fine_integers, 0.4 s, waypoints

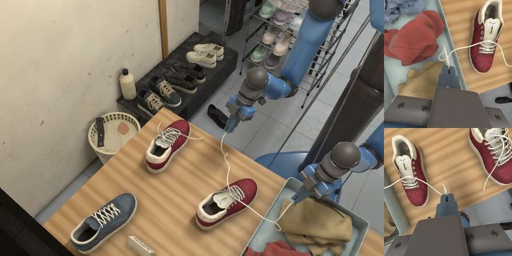R 500 -162 1041, 46 5 -89, 4 -100 -3, 2. L 489 180 1038, 45 -8 -89, -15 -99 1, 2. Base. Camera 1045 342 2039, -35 -47 -81, -82 57 2
50009,-16195,104127,-30127,-501,-7327,242,48920,18017,103775,30022,-2177,7285,184,0,0,0

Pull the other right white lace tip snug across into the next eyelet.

50493,-12251,99315,-27962,9448,-4501,0,45430,14454,95487,27138,4258,2581,0,-1,-7,1
